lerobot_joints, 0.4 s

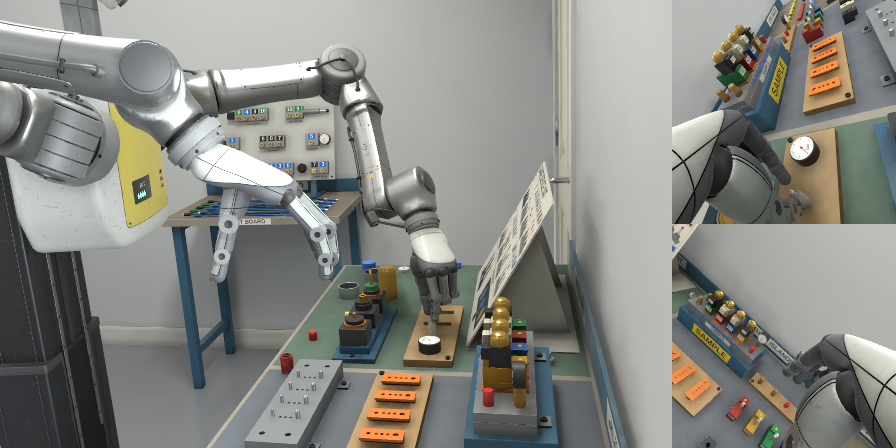R joints 65 125 -73 126 -86 40 -156, 422 -449 306, 0 0 -100, 100 0 0, 104, tips 9 -10 133, 25 112 135, 7 113 135, -11 113 131. L joints 91 40 -121 102 51 -7 44, 615 16 63, 0 0 -100, -34 94 0, 6, tips 16 -35 134, 17 -68 135, 7 -47 80, -11 -43 71. Torso joints 809. Base. Camera 570 -1200 535, -9 97 -24, 99 8 -8
{"right_j1.pos": 65.5, "right_j2.pos": 125.0, "right_j3.pos": -73.4, "right_j4.pos": 125.9, "right_j5.pos": -85.8, "right_j6.pos": 40.0, "right_j7.pos": -156.4, "right_grip.pos": 100, "right_thumb_x.pos": 8.8, "right_thumb_y.pos": -10.0, "right_thumb_z.pos": 133.1, "right_index_x.pos": 24.9, "right_index_y.pos": 112.3, "right_index_z.pos": 134.9, "right_middle_x.pos": 6.5, "right_middle_y.pos": 112.7, "right_middle_z.pos": 135.3, "right_ring_x.pos": -11.4, "right_ring_y.pos": 113.1, "right_ring_z.pos": 131.3, "left_j1.pos": 90.9, "left_j2.pos": 40.0, "left_j3.pos": -121.3, "left_j4.pos": 101.8, "left_j5.pos": 50.5, "left_j6.pos": -7.5, "left_j7.pos": 43.5, "left_grip.pos": 6, "left_thumb_x.pos": 16.0, "left_thumb_y.pos": -35.0, "left_thumb_z.pos": 134.0, "left_index_x.pos": 16.5, "left_index_y.pos": -68.2, "left_index_z.pos": 135.2, "left_middle_x.pos": 7.2, "left_middle_y.pos": -46.6, "left_middle_z.pos": 79.7, "left_ring_x.pos": -10.6, "left_ring_y.pos": -43.3, "left_ring_z.pos": 71.4, "t1.pos": 809.4, "forward.pos": 0.0, "left.pos": 0.0, "turn_left.pos": 0.0}

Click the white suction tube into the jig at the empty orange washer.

{"right_j1.pos": 65.5, "right_j2.pos": 125.1, "right_j3.pos": -73.4, "right_j4.pos": 126.0, "right_j5.pos": -85.7, "right_j6.pos": 39.9, "right_j7.pos": -156.5, "right_grip.pos": 100, "right_thumb_x.pos": 8.8, "right_thumb_y.pos": -9.9, "right_thumb_z.pos": 133.1, "right_index_x.pos": 24.9, "right_index_y.pos": 112.2, "right_index_z.pos": 134.9, "right_middle_x.pos": 6.5, "right_middle_y.pos": 112.7, "right_middle_z.pos": 135.4, "right_ring_x.pos": -11.4, "right_ring_y.pos": 113.1, "right_ring_z.pos": 131.4, "left_j1.pos": 89.3, "left_j2.pos": 39.7, "left_j3.pos": -120.5, "left_j4.pos": 100.9, "left_j5.pos": 49.7, "left_j6.pos": -7.9, "left_j7.pos": 43.2, "left_grip.pos": 0, "left_thumb_x.pos": 16.4, "left_thumb_y.pos": -38.6, "left_thumb_z.pos": 133.1, "left_index_x.pos": 17.3, "left_index_y.pos": -63.2, "left_index_z.pos": 134.4, "left_middle_x.pos": 6.6, "left_middle_y.pos": -46.6, "left_middle_z.pos": 79.1, "left_ring_x.pos": -11.2, "left_ring_y.pos": -43.3, "left_ring_z.pos": 70.3, "t1.pos": 809.5, "forward.pos": -0.1, "left.pos": -0.1, "turn_left.pos": 0.0}
